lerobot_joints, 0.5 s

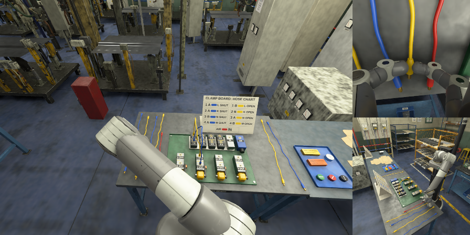R joints -43 68 -24 96 33 37 94, 526 198 8, -8 -8 -99, -34 -94 10, 5, tips 0 -17 158, 30 116 164, 0 11 161, -30 112 167. Torso joints 982. Base. Head -13 45. Camera 19 138 994, 69 -16 -71, -22 -97 0
{"j1.pos": -43.2, "j2.pos": 68.2, "j3.pos": -23.8, "j4.pos": 95.8, "j5.pos": 33.0, "j6.pos": 37.1, "j7.pos": 93.8, "grip.pos": 3, "thumb_x.pos": 0.0, "thumb_y.pos": -16.8, "thumb_z.pos": 158.2, "index_x.pos": 30.3, "index_y.pos": 116.4, "index_z.pos": 163.9, "middle_x.pos": 0.0, "middle_y.pos": 11.2, "middle_z.pos": 160.8, "ring_x.pos": -30.3, "ring_y.pos": 112.1, "ring_z.pos": 166.7, "t1.pos": 982.5, "forward.pos": 0.0, "left.pos": 0.0, "turn_left.pos": 0.0, "pan.pos": -12.9, "tilt.pos": 45.2}

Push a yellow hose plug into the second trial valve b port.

{"j1.pos": -46.9, "j2.pos": 58.8, "j3.pos": -25.6, "j4.pos": 103.7, "j5.pos": 31.7, "j6.pos": 37.9, "j7.pos": 93.8, "grip.pos": 0, "thumb_x.pos": 0.0, "thumb_y.pos": 2.8, "thumb_z.pos": 145.8, "index_x.pos": 30.3, "index_y.pos": 102.1, "index_z.pos": 173.2, "middle_x.pos": 0.0, "middle_y.pos": -19.9, "middle_z.pos": 137.6, "ring_x.pos": -30.3, "ring_y.pos": 97.2, "ring_z.pos": 175.0, "t1.pos": 982.4, "forward.pos": -0.1, "left.pos": 0.0, "turn_left.pos": 0.0, "pan.pos": -12.9, "tilt.pos": 45.2}
